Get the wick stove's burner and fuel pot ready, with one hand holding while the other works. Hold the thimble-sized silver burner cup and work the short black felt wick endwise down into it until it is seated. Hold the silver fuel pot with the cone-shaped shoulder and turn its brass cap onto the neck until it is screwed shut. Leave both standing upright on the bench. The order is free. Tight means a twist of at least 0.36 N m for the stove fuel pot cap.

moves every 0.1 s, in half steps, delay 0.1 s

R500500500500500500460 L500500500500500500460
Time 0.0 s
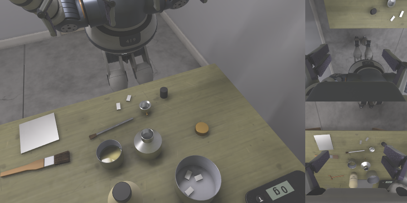C551 R462569361500600500594500535120e408545385 L521573393500600500406500465120e560542441

R503508498501508494460 L497510492500502500460
R510522493505522486460 L494526482500506500460
R513540488509538478500 L489544468500508500500
R517552482514550472460e452540476 L485556456500512500460
R520560480517556467477e445556467 L481564452500514500461
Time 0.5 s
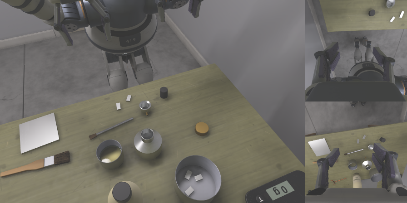C551 R464576359513599503598487512080e402549383 L519580388500600500405500470068e559544437

R521560479522558466500e443566465 L481566449498514501500
R521560479525558466500e447572467 L481566449498514501500
R523558480530556467500e448574474 L483566450498514501500
R520560480533554467500 L483566450498514501500
R520558480536552468500 L481566449498514501500
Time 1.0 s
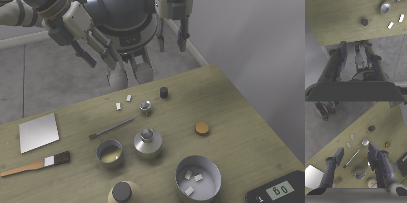C551 R470591354543590511585464460060e390565376 L514597375500600501402500482046e557551426

R520560480538552471500 L483566450498514501500
R521560479541550471500 L481568449497514500500e482536456
R521560479547548472500 L483562455497512500500e483534460
R520560480548544471500 L485552461497510500500e483532465
R520558480549542473500 L491532474498506501500e490520480
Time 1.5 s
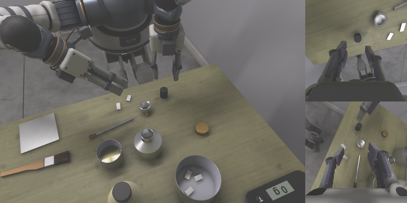C551 R475606349568571518551471419060e381578376 L510612364500600501400500493046e552559416

R520560480551540474500 L496514488
R518552481549534478500
R514544485543526480500
R509530488528518487500
R504514495512508493500
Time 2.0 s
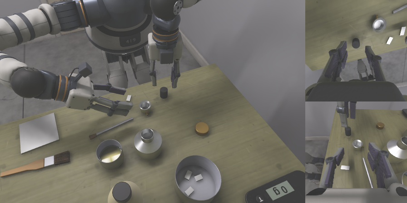C551 R479618345584551521525499403060e378588375 L509614362500600500400500494046e552560415

hold
R500500500
hold
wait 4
R518512504 L500516500
R536526508 L500530500
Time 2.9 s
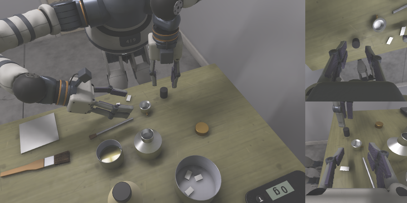C551 R480619345584550521524500403060e379588374 L509615362500600500400500494046e552560415

R547534512 L500538500
R546532511 L500534500
R537526509500502500500 L500528500
R528518507 L500522500
R515510504 L500512500
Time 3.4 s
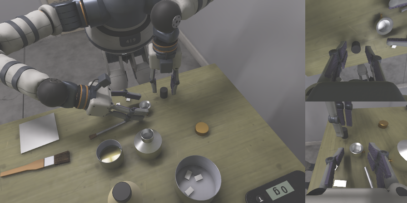C551 R491626347584550520524500403060e385589370 L510623362500600500400500494046e553563414

hold
R500500500
R500500500500500500471 L500500500500500500473
R500500500
hold
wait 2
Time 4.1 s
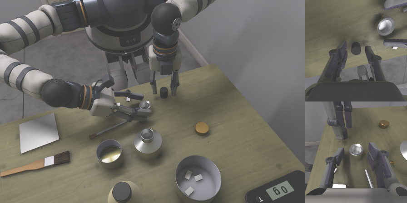C551 R491626347584550520524500403050e385589370 L510624362500600500400500494035e553563414

hold
hold
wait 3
L500482500
L498462497500498500500
L484440485500488500500e469484496
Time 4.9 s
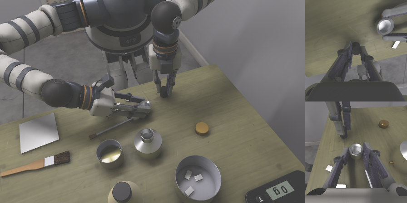C551 R491626347584550520524500403034e385589370 L509620362499600500400499493019e552561415

L468432471502474499500e442488484
L448448451502458499500
L438478442499448498500
L441508445499450498500
L455522457497460500500
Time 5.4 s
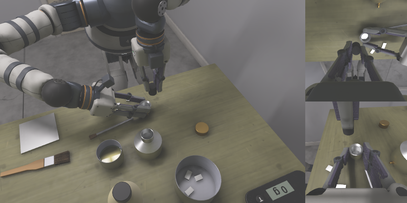C551 R491626347584550520524500403034e385589370 L498611351500600501408501461019e532562408

L473520475497478500500
hold
L499502498
hold
hold
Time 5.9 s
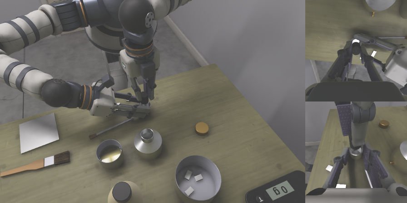C551 R491626347584550520524500403034e385589370 L495613348500600500412500452019e528565407

hold
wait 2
L500506500
L500514500
L502520499
L502520499
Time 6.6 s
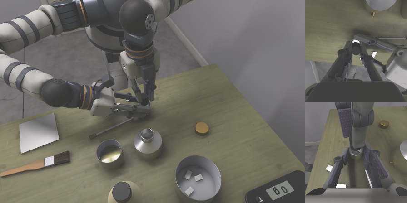C551 R491626347584550520524500403034e385589370 L495615348500600500412500452019e528565406

L500520500
L500522500
L500520500
L500518500500498500510
hold
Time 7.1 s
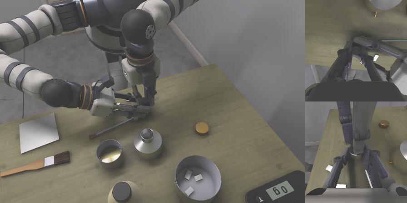C551 R491626347584550520524500403034e385589370 L495620348500600500412500452019e530566406

hold
hold
L500500500
hold
L500498500
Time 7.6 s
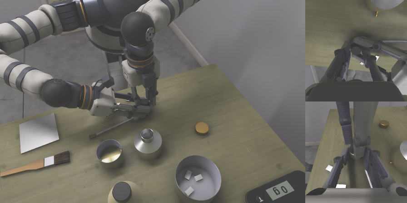C551 R491626347584550520524500403034e385589370 L495621348500600500412500452029e530566406

L500490500
L501480502
L509480506
L518488511
L524498512e532496506
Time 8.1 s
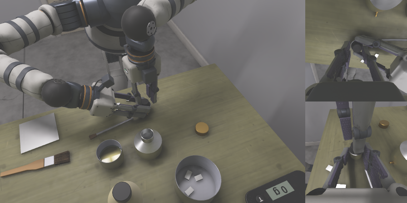C551 R491626347584550520524500403034e385589370 L496618349500600500412500452029e531564407

L521504511
L512512506
L504514502
L502516499
L500514500
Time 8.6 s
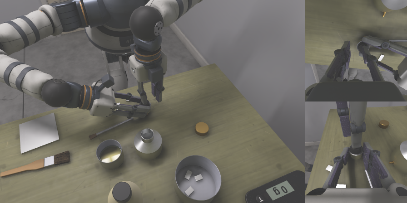C551 R491626347584550520524500403034e385589370 L499620351500600500412500452029e536565407

L500510500
hold
hold
hold
L500488500
R500500500500500500522 L500478500
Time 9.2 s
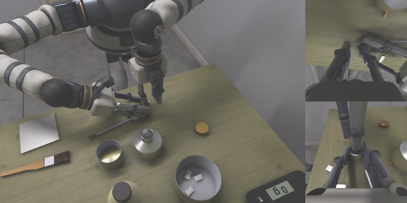C551 R491626347584550520524500403034e385589370 L499621351500600500412500452029e536565407

L500480500
hold
R500500500
hold
hold
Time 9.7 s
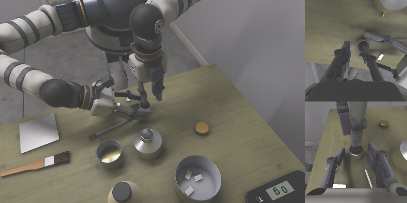C551 R491626347584550520524500403056e385589370 L499618351500600500412500452029e535564408

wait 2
R485486496 L502482499500502500529
R470472490500500500540 L509466496498504501500
R456456478500500500540 L540474477496514501500
R455452461501500502540 L574496459492526499500
R470458430500500503540 L597514446490532497500
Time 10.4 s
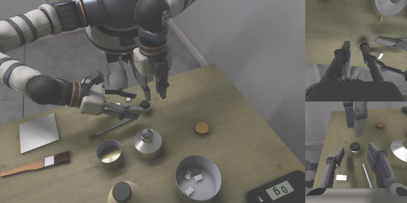C551 R484619343584550520523500403076e382587372 L506614347500600497408499460044e537564408

R486468402499498506524 L602518443488536497500
R500482387499498506500 L599520445489534496500
R505492384499500506500e598504453 L599518445489534496500e512518496
R505500398498500504500e595512460 L584516452489528496500e515534486
R504502419498502504500 L567510462491524494500
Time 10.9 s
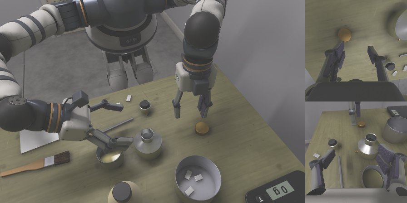C551 R482614318582553522525501403100e400586364 L530618333500599489401499488058e542570406

R505506454 L539510478495512496500
hold
hold
L499500498499500498500
hold
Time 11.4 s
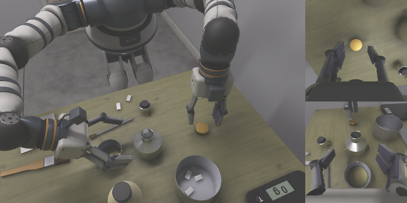C551 R483615312581554521524501403100e408587362 L535619331501599486400500494058e543574405

hold
hold
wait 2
R515512504
R530522510 L500502500
R542532513 L499516498
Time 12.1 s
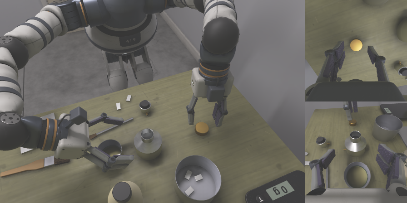C551 R484616312581554520524500403100e408588361 L535619331501599486400500494058e543574405

R545534513 L500530497
R544534512 L500536497
R540528510 L500534497
R532522509 L500526497
R522514506 L500520497
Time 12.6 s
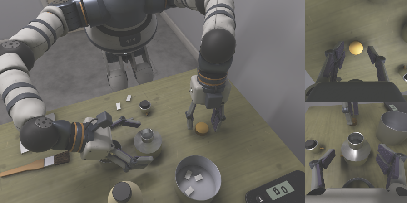C551 R495624315581554521524501403100e412590360 L535626330501599486400500494058e545576404

R510508503
hold
L500500500
R500500500500500500460 L500500500500502500475
R500500500500500500460
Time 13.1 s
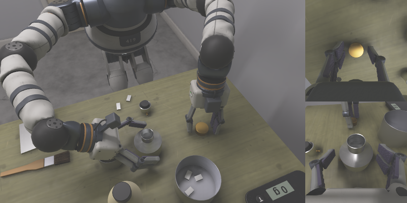C551 R497625316581554520524500403100e412591360 L535628330501599486400500494058e545577404

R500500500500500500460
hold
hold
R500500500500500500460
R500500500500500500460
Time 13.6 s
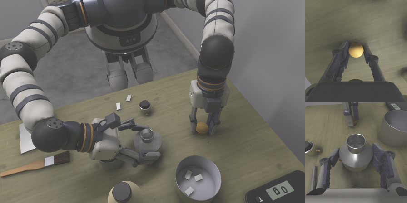C551 R497625316581554520524500403071e412590360 L535628330501599486400500495036e545577404

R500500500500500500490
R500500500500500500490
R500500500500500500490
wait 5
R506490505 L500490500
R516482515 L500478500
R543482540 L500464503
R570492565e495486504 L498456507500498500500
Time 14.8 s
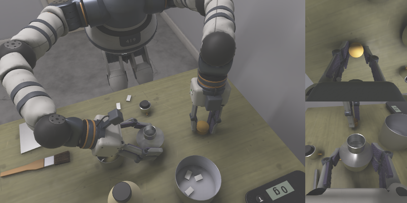C551 R501623319581555520524500403071e412588361 L535624330501599486400500495036e544575404

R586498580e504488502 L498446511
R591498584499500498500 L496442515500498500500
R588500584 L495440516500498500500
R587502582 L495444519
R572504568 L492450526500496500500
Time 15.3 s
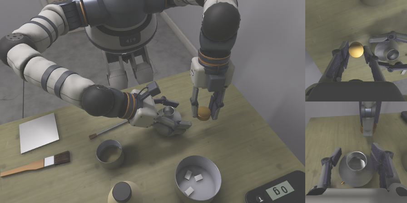C551 R522623339581555520524500403072e417584361 L534610333501599486400500493036e542568407

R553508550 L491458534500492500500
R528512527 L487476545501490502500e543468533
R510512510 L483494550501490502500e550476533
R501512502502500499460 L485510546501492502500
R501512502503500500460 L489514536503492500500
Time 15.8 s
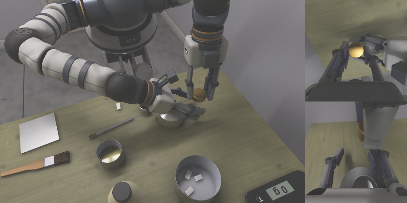C551 R529624346581555519524499403061e421582361 L531605344503599485401500485036e552561415

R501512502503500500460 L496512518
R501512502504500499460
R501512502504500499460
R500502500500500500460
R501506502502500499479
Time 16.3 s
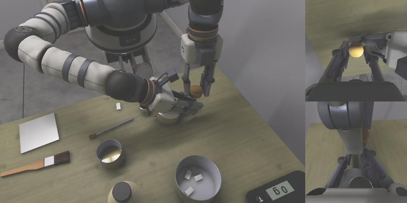C551 R529623345581556518524497403013e422580362 L530607346502599487401500483036e554560416

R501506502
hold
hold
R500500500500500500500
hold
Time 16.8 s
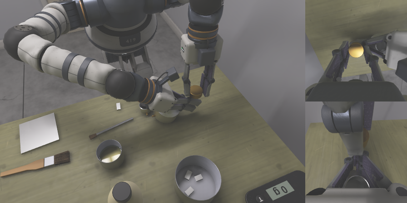C551 R529622345580557518524497403000e422579362 L530607346503599486401500483036e554560416

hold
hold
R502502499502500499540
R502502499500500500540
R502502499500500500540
